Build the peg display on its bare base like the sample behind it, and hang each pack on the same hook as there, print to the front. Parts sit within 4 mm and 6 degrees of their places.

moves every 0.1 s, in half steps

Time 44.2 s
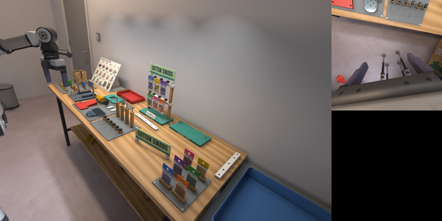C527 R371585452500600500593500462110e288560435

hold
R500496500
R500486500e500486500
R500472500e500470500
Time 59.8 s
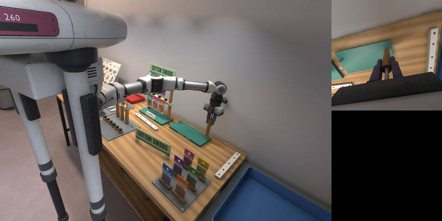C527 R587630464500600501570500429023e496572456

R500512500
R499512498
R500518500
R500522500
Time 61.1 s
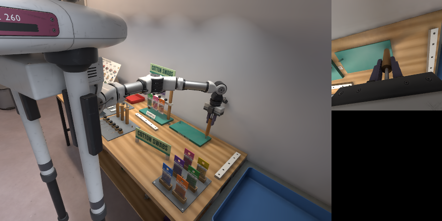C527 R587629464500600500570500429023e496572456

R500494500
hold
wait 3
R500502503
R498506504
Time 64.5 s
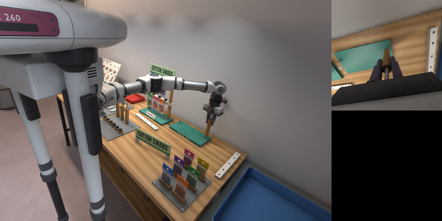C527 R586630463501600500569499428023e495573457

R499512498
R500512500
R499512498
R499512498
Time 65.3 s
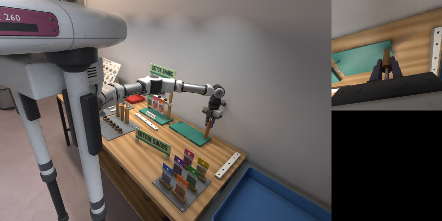C527 R586635463501600501569500428023e495575457

R499508498
hold
hold
hold
R500500500498500501517
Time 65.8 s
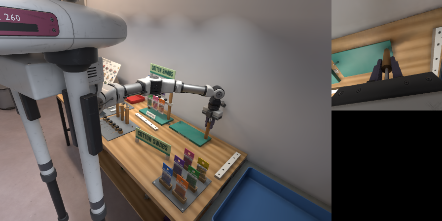C527 R586636463501600501569500428023e495576457

hold
hold
R500500497
hold
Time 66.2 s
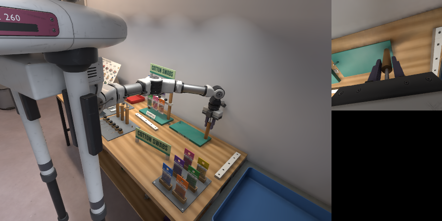C527 R586636463501600500569500428035e495576457

hold
hold
hold
hold
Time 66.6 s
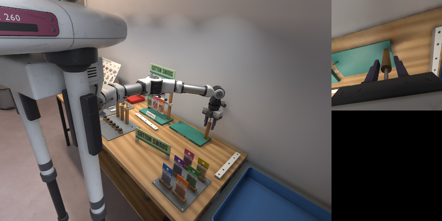C527 R586636463501600500569500428040e495576457

hold
R494494495500500500506
R486486488
R479474481
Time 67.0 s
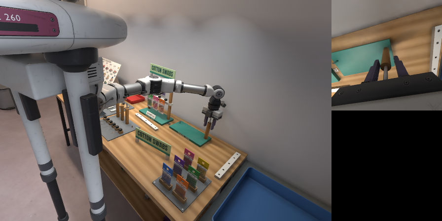C527 R585635462501600500569500428044e494575458

R469470478
R443472487
R416480500500500500500
R396482514
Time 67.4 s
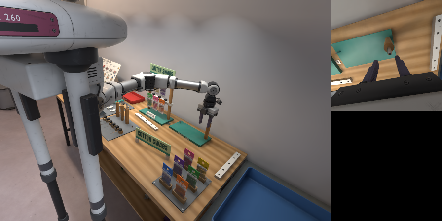C527 R577630459501600500569500428046e483572465

R387484518
R383484523
R383486523
R384486525
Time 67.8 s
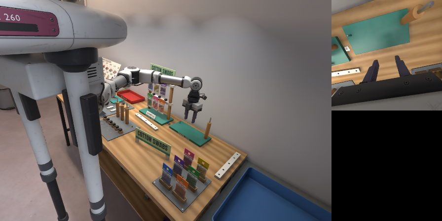C527 R551627463501600501569500428046e460570475

R386486526
R385484529500498500500e381502513
R385484532e382498504
R385484532e386496496
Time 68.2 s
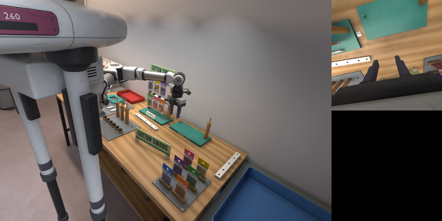C527 R528624469501600501570500429046e436569477

R386484531498500501500
R388484532
R389484534
R388484537
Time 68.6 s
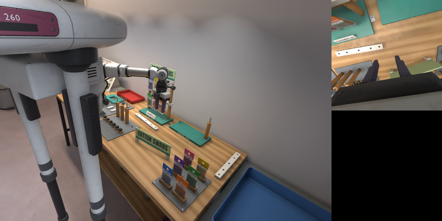C527 R504621475501600500570499429046e413568474

R388486537
R388488537
R389488538498498501500
R389490538
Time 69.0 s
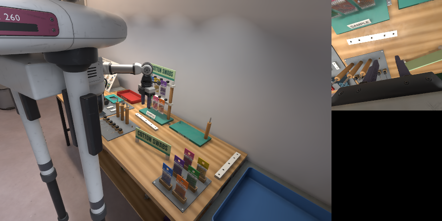C527 R481618483501600500570499429046e392568465

R391494540
R394500538
R400506533
R420514523501498502500
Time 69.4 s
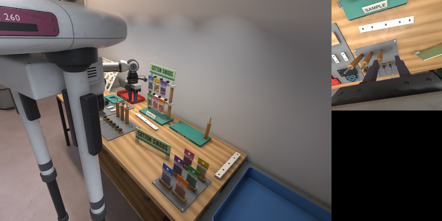C527 R460618491501600499571499429046e377569454

R445516516
R471512508
hold
hold
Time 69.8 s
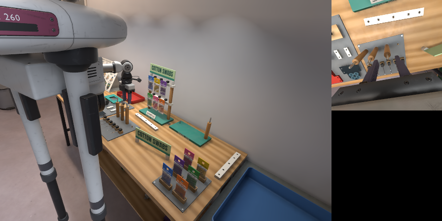C527 R452620493500600500571500430046e372570449

hold
hold
R500516497
R499532496
R499548496e496530498
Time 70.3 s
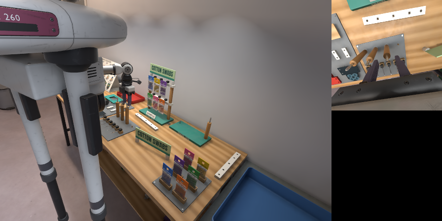C527 R452624492500600500571500430046e372572449

R500556497503500500500
R502562499
R500560500
R500550500
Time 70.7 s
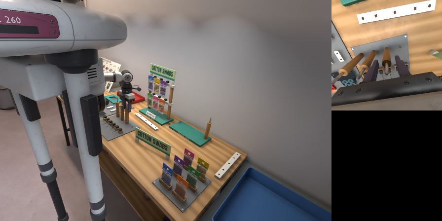C527 R452637492500600501571501430046e372578449

R500536500
R500518500
R500506500
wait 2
R500500500500500500460
R500500500500500500460
R500500500500500500460
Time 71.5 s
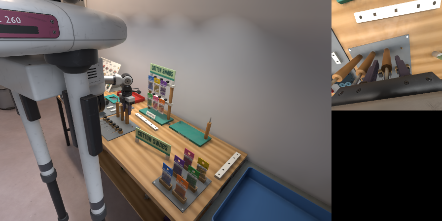C527 R452640492500600501571501430046e372580449

hold
hold
R500500500500500500464
hold
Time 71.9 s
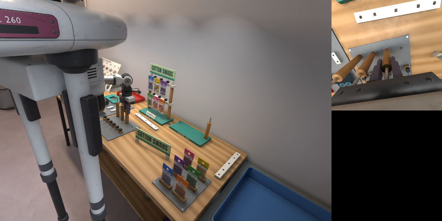C527 R452640492500600501571501430023e372580449

hold
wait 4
R500478500
R506454498
R535444494500502500500
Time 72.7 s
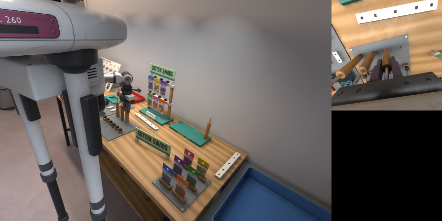C527 R452636492500600501571501430023e372578449

R571450488e545480544
R595460485e565484559
R604468483e575484562
R606472482e584488560
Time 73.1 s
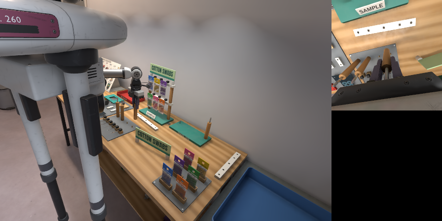C527 R470627489500600501571501429023e384574460

R607474484
R607478487
R608482488500502500500
R609486490
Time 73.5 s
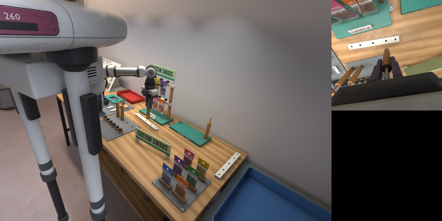C527 R491622486500600501570501429023e402571470

R610488494
R610492499499500498500
R608496503
R609502510
